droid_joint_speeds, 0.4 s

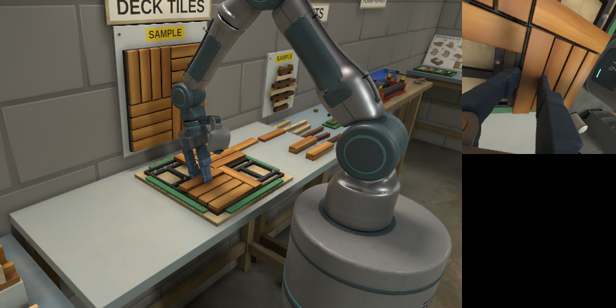R joints -7 37 110 3 51 -85, 465 63 49, -31 0 -95, -95 -1 31, 34. Torso joints 196. Base. Camera -194 740 582, 58 -69 -43, -75 -66 5

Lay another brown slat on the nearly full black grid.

[0.00, 0.02, -0.01, 0.00, -0.01, 0.00, 0.46, 0.000, 0.000, 0.000, 0.000]
